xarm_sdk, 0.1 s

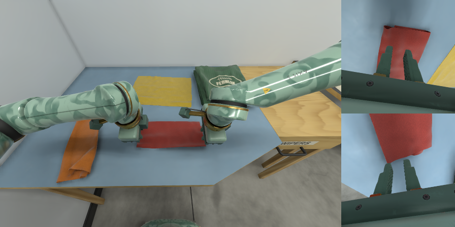R 421 -121 904, 26 -1 -97, 97 1 26, 22. L 425 112 906, 25 -1 -97, 97 1 25, 22. Base. Head 0 49. Camera 178 0 1290, 66 0 -75, 0 -100 0
right.set_servo_cartesian([420.9, -120.6, 903.7, 165.0, 0.5, 90.4])
right.set_gripper_position(167)
left.set_servo_cartesian([425.4, 112.3, 905.6, 165.3, 0.6, 90.5])
left.set_gripper_position(168)
base.move(0.0, 0.0, 0.0)
head.move(0.1, 48.7)

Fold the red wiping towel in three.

right.set_servo_cartesian([437.6, -123.0, 924.5, 170.5, -0.7, 90.5])
left.set_servo_cartesian([441.1, 118.3, 926.2, 170.6, 1.8, 90.6])
base.move(-0.1, 0.1, 0.0)
head.move(0.2, 48.7)
